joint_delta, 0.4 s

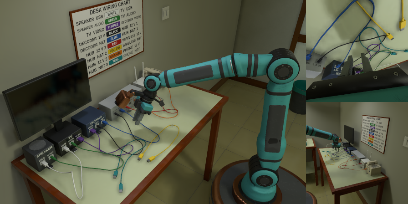R joints 19 1 109 19 50 -46, 710 -160 108, 42 12 -90, -30 95 -1, 25. Base. Camera 723 928 915, -8 -84 -54, -100 9 0

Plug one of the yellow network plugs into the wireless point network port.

R441500506526563347500 B500500500
